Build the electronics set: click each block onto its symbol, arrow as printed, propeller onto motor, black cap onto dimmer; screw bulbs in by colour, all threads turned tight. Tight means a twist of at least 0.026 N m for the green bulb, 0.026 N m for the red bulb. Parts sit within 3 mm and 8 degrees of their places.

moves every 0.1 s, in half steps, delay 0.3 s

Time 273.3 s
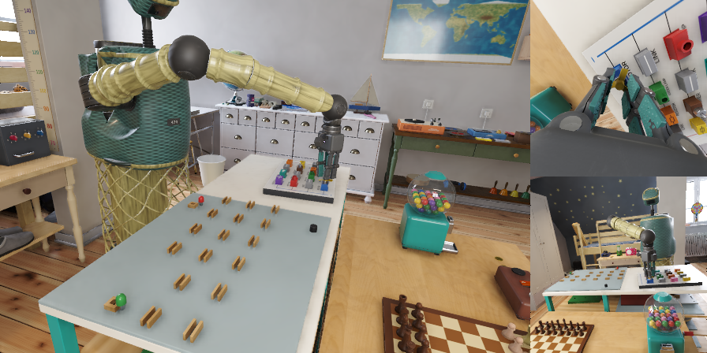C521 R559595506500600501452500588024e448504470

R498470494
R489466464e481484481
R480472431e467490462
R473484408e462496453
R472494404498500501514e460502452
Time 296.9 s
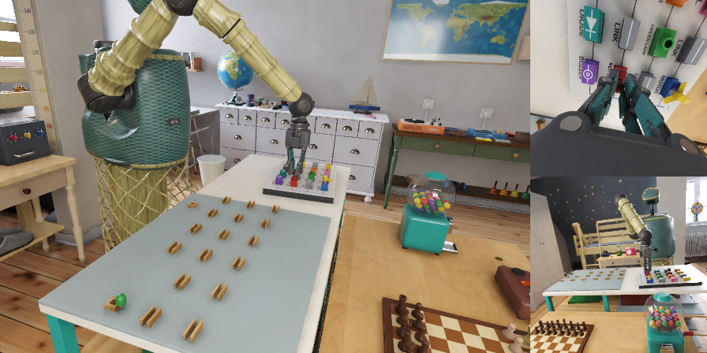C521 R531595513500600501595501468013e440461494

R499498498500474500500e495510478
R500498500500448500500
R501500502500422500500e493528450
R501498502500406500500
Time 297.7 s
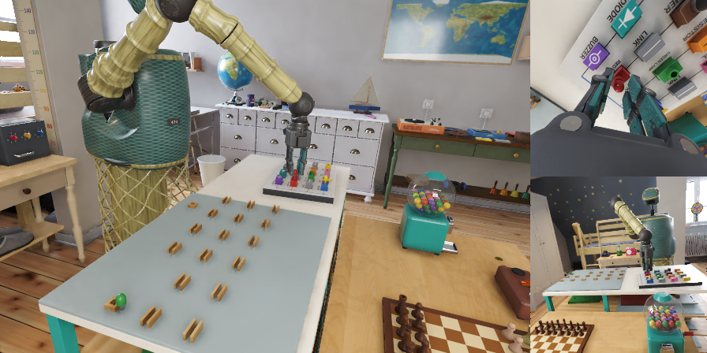C521 R531594513499600501591501540026e437469481

R500500500502398499500e491544452
R500500500502396499500
R499502498500398500500e494542460
R501500502500398500500
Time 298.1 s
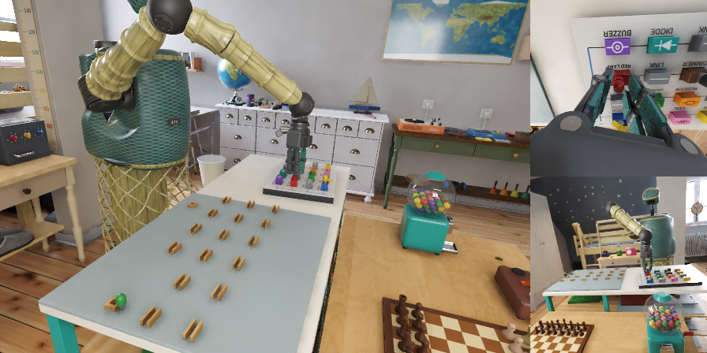C521 R531594513499600501537500593026e435477470

R501500502500398500500e496542468
R501500502500398500500
R500500500500398500500e493536473
R500500500500398500500
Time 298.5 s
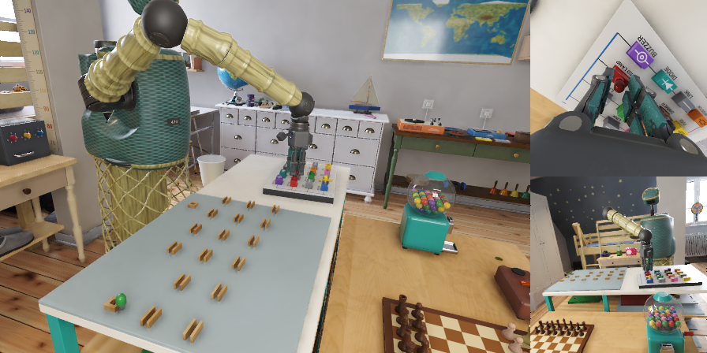C521 R531595513499600501471499596026e435484465

R498502501502398499500e495536477
R501500502502396499500e495534478
R499500503500396500500e498534482
R501498502499398498500
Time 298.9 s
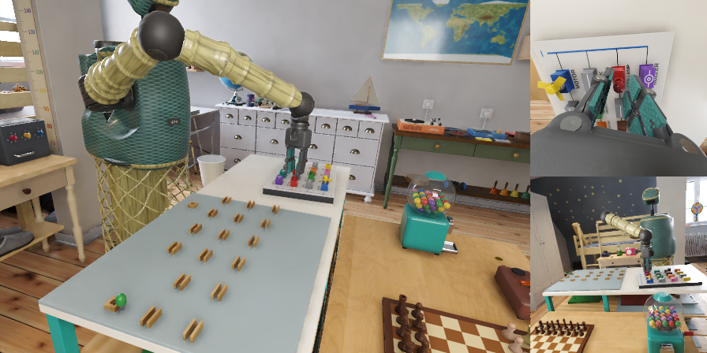C521 R531595513499600501408499540026e433494458

R500500500500398500500e495530483
R499500498500398500500
R499502498500398500500e498530486
R499500503502398499500
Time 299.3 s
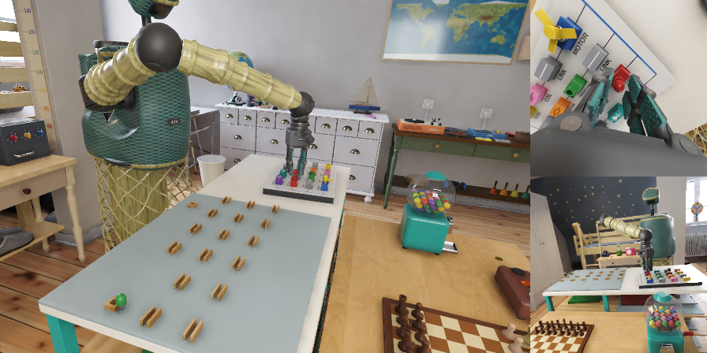C521 R531594513499600501404499473026e433499455

R499500503502396499500e498530488
R501500502500400500500
R502500499500414500500e500520494
R499500498500434500483
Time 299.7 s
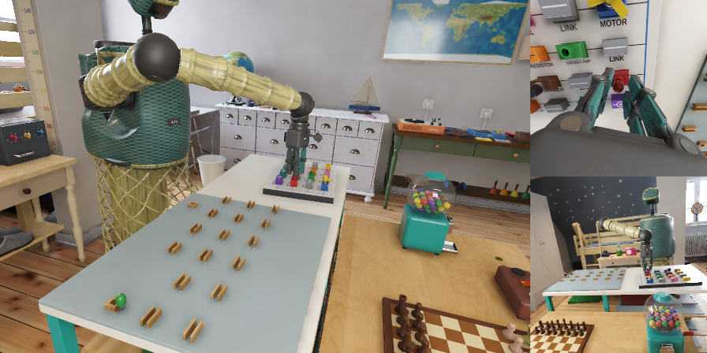C521 R531595513499600501450500414026e432505452

R497500499500464500500
R500500500500488500500
hold
hold
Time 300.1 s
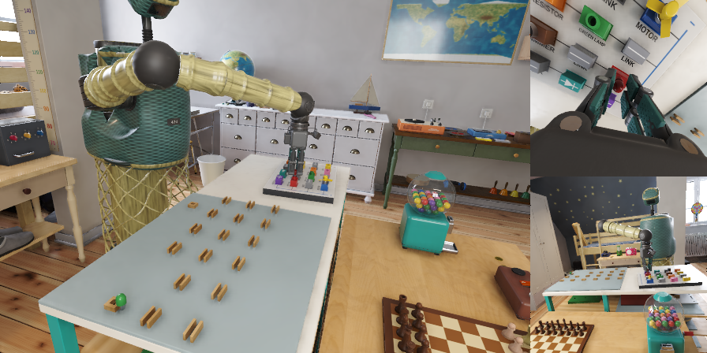C521 R531595513499600501506501400013e432509450

hold
R500500500500526500500e497500499
R500502500500554500500
R501502502500578500500e502486506
R500504500500594500500e502484506
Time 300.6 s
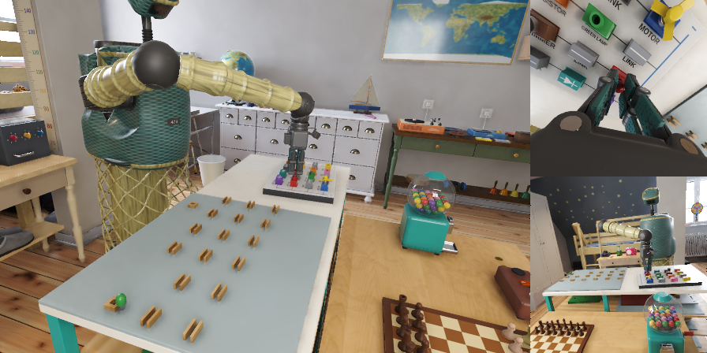C521 R531595513499600501507501400013e432509450

R500506500500602500500e501478508
R501506502500602500500e504478511
R501508502498602501500e504478511
R501508502498602501500e504476513
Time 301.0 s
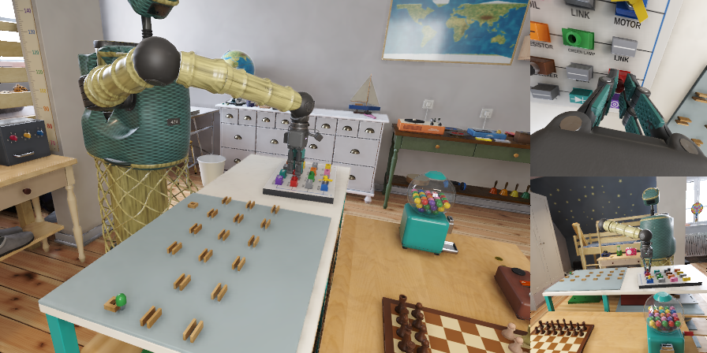C521 R531595513499600501446500416013e432505452

R501508502500604500500e502474514
R501508502500604500500e502474514
R501508502498602501500e505472517
R501508502498602501500e506470519
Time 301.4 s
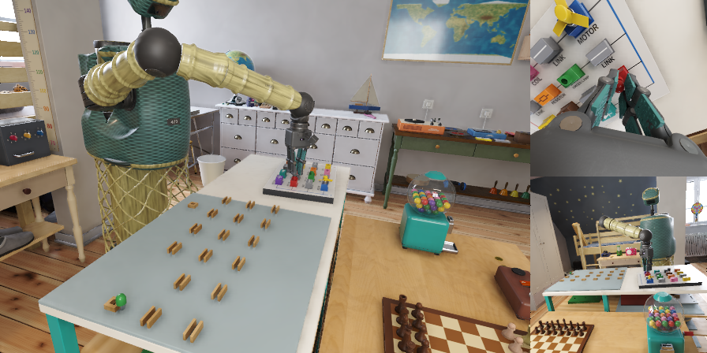C521 R531595513499600501403499477013e433499455

R501508502500602500500e504470520
R501508502500602500500e505468523
R503508501498602501500e509466529
R503508501499602503500e509466529
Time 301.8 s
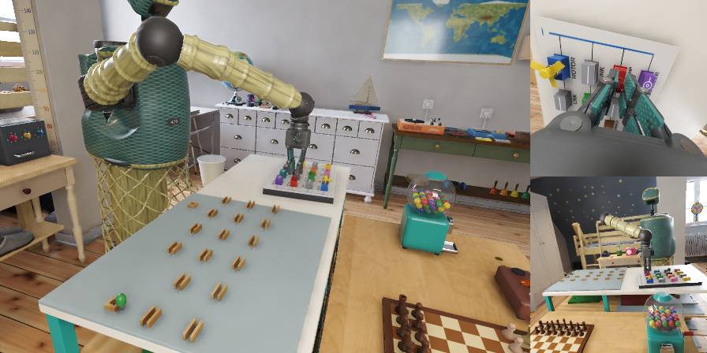C521 R531595513499600501415499552013e433493458

R503508501500604500500e507466529
R501508502500604500500e508464533
R501508502498602501500e509464535
R501508502499602503500e510462539
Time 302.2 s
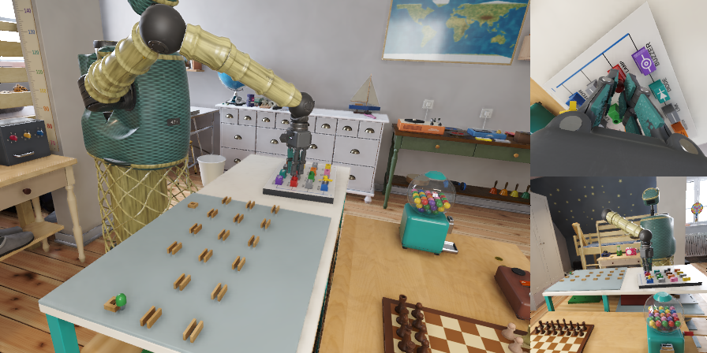C521 R531595513499600501466499594013e434487462

R501508502501602502500e509462543
R500508500500602500500e510462545
R500508500498604501500e511464547
R500508500501604502500
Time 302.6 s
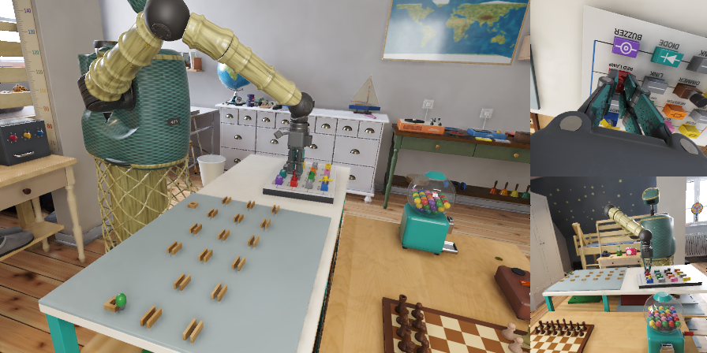C521 R531595513499600501550500587013e436476472

R500508500501602502500
R500508500498600501500e512464559
R500508500498586501500
R500506500501566502500
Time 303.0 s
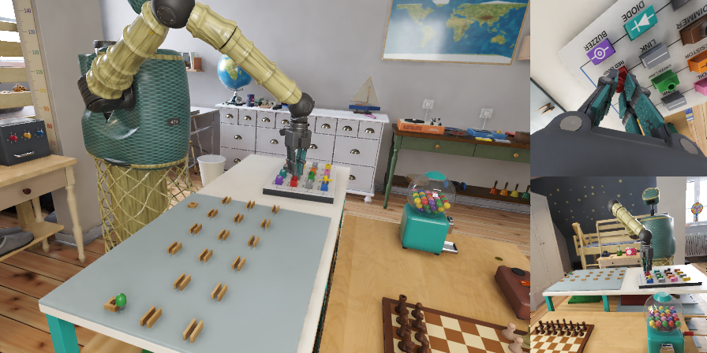C521 R531595513499600501593500536013e437470479

R500506500501536502500
R500506500500512500500
hold
hold
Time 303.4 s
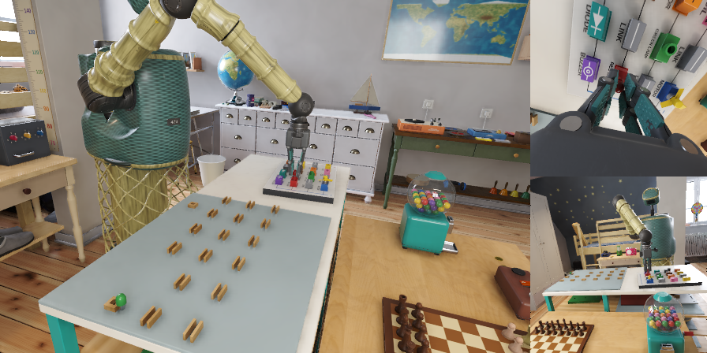C521 R531595513499600501595501470013e439463491

R500502500500498500513
R500500500500494500500
R500500500500472500500
R500498500500448500500e495520466
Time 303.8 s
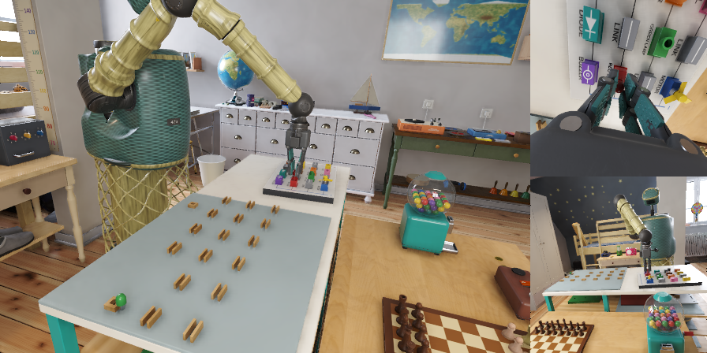C521 R531595513499600501595501468013e439462491

R500498500500424500500
R500500500500406500500e493538444
R501500502500398500500
R501502502500396500500e493544446
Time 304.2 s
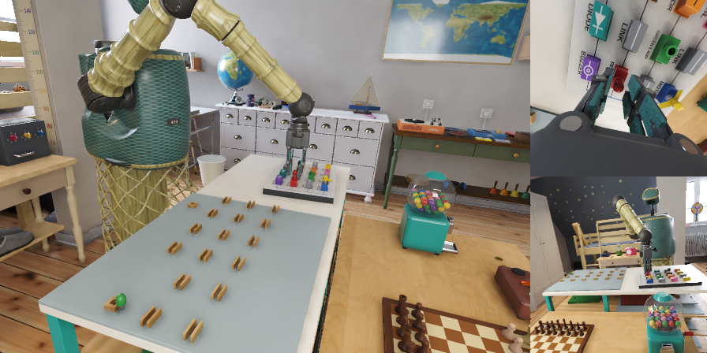C521 R531595513499600501599501487026e438464488

R501500502500398500500
R500500500500398500500e491542452
R500500500502398499500
R500502500502398499500e493544458
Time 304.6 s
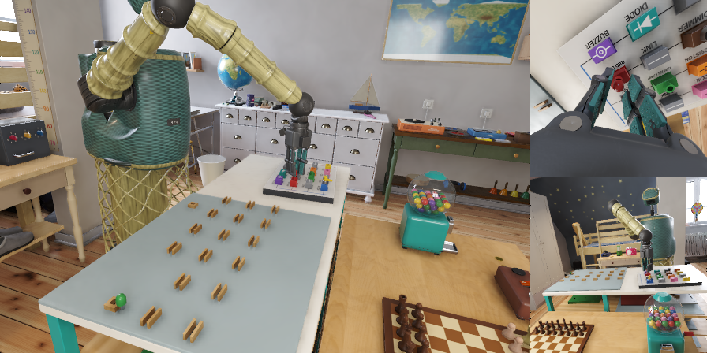C521 R531595513499600501576500565026e436474474

R500500500500398500500
R500500500500398500500e496540468
R499500503500398500500
R500502500500398500500e495540472
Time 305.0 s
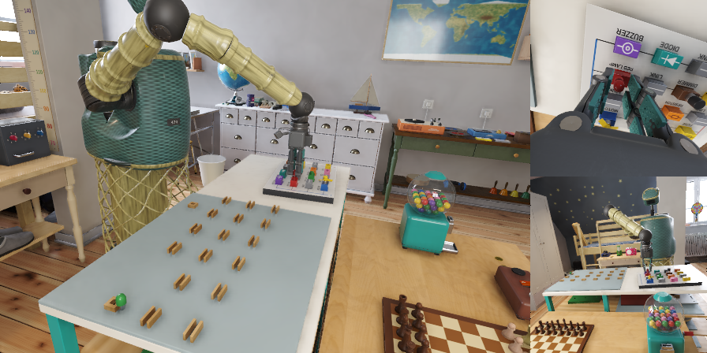C521 R531595513499600501519499598026e435481467

R501500502500396500500
R501500502500396500500e497536478
R500500500500398500500
R498502501502398499500e495534478
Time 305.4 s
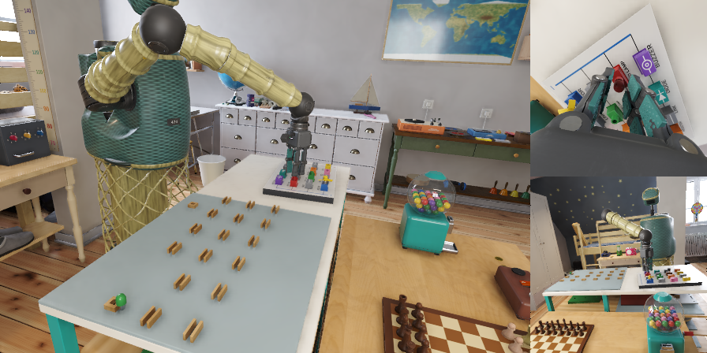C521 R531595513499600501445499583026e434489461

R500500500502398499500e495536478
R500500500500398500500
R501500502500398500500e498528488
R499500504500396500500
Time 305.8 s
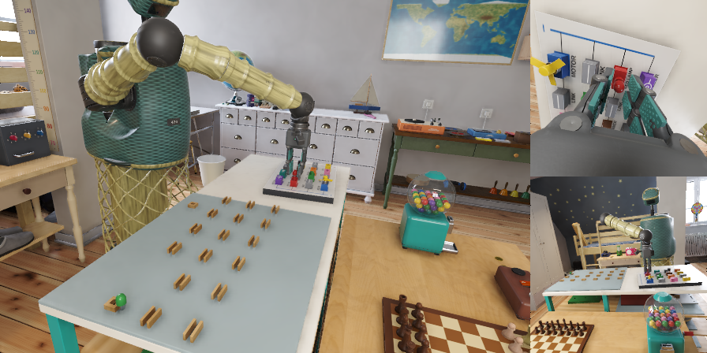C521 R531595513499600501401499511026e433499455

R497502499502398499500e495530485
R499498498501398497500e495530485
R500500500500398500500
R501500502500400500500e499524492
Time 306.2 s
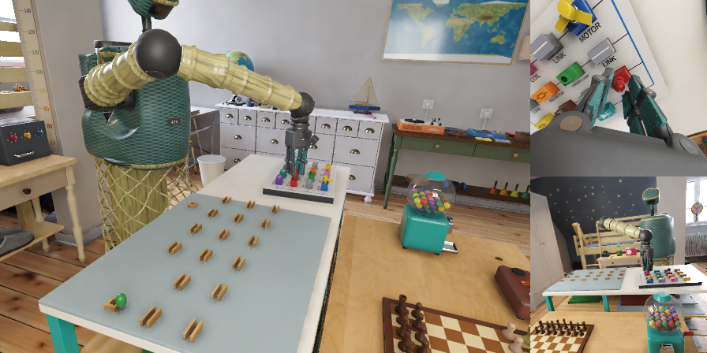C521 R531595513499600501416499446026e433503453

R501500502500414500500
R499502498500434500483
R499500498500462500500e499510496
hold
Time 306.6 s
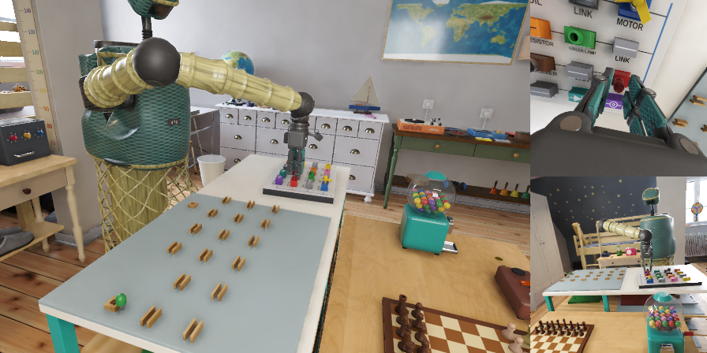C521 R531595513499600501476500403026e432509451

hold
hold
hold
R500500500500526500500
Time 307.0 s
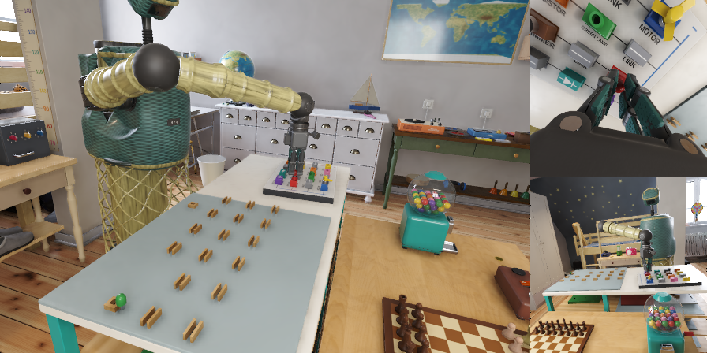C521 R531595513499600501508501400013e432511450

R500502500500554500500e498492501
R500502500500578500500
R500504500500594500500e500480506
R501506502500602500500e503480510
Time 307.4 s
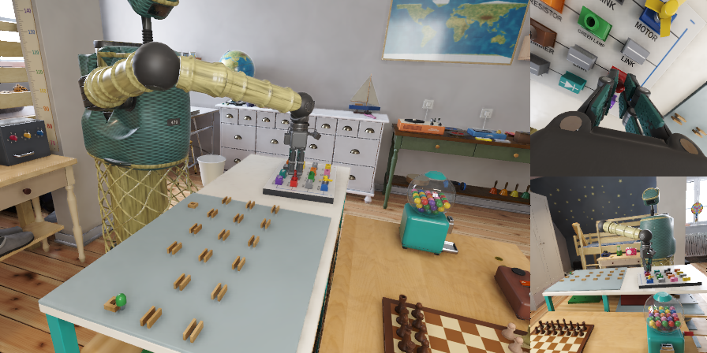C521 R531595513499600501488500401013e432510450

R501508502500604500500e503480510
R501508502500602500500e504478511
R501508502500602500500e504478511
R501508502500604500500e504476513
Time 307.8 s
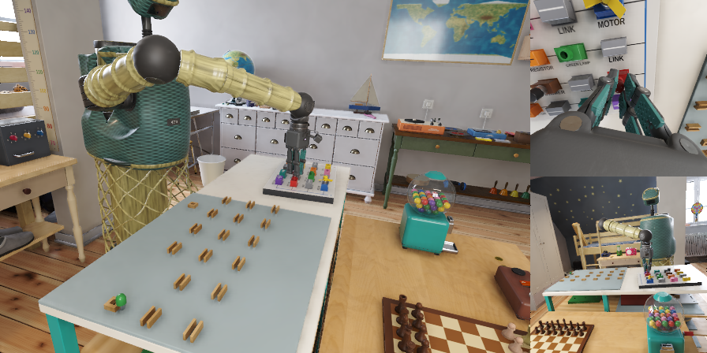C521 R531595513499600501431500428013e433506452

R501508502500604500500e505474515
R501508502498602501500e505474517
R501508502498602501500e506472519
R501508502500604500500e506470519
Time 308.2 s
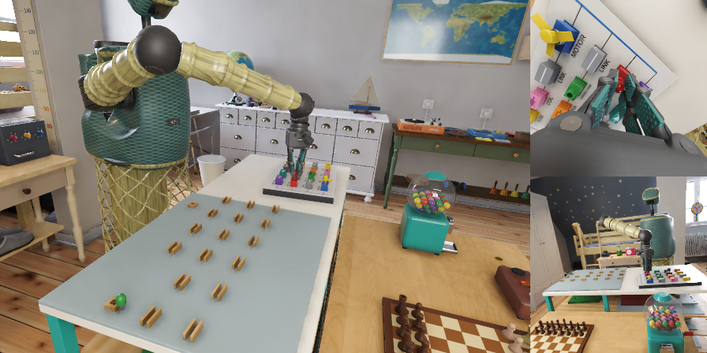C521 R531595513499600501400499506013e433499455

R501508502500604500500e507470521
R503508501498602501500e508468525
R503508501498602501500e507466527
R503508501500604500500e507464529
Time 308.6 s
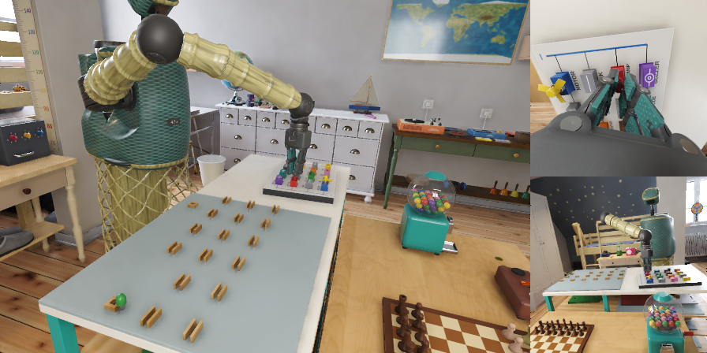C521 R531595513499600501426499567013e433494458

R503508501500604500500e508464533
R503508501499602503500e509464535
R501508502499602503500e510464537
R501508502500604500500e510462539
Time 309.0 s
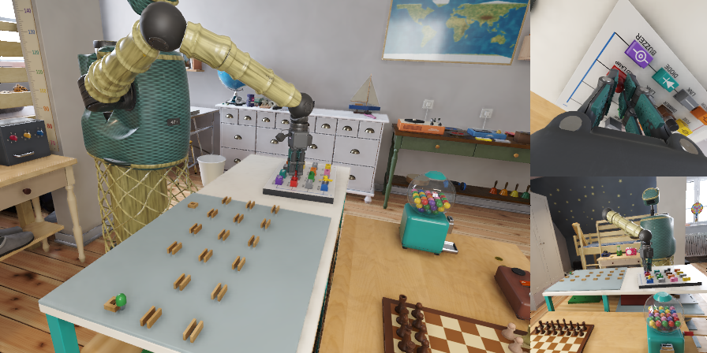C521 R531595513500600501504499600013e435484465

R501508502500604500500e509462543
R500508500501602502500e511462547
R500508500501602502500e511464549
R500508500498604501500e512464553
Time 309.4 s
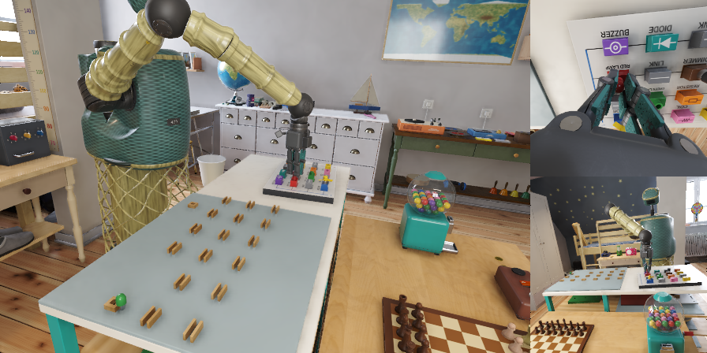C521 R531595513500600501573500569013e436475473

R500508500498600501500e513466555
R500508500501586502500e511472549
R500508500501566502500e509480541
R500508500500538500500e506490525
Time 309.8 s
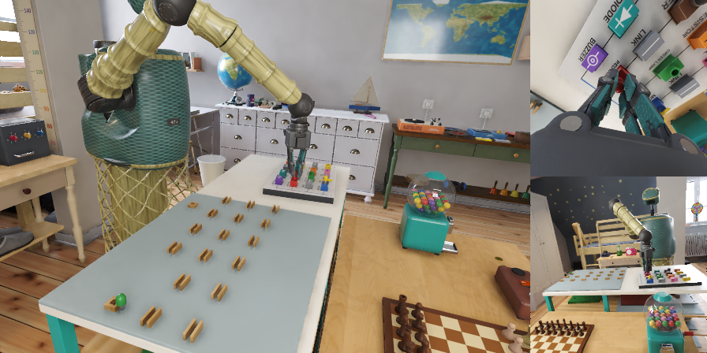C521 R531595513500600501600500508013e437469481

Re505498509
hold
hold
R500504500500500500513
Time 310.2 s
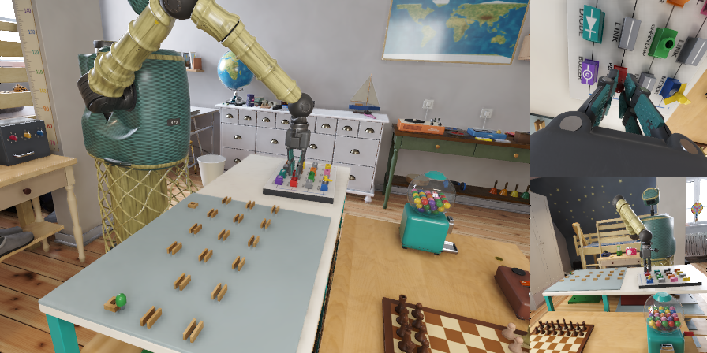C521 R531595513500600501595501468013e439464489

R500500500500496500500
R500498500501472502500
R500498500500446500500e495522464
R500500500500422500500
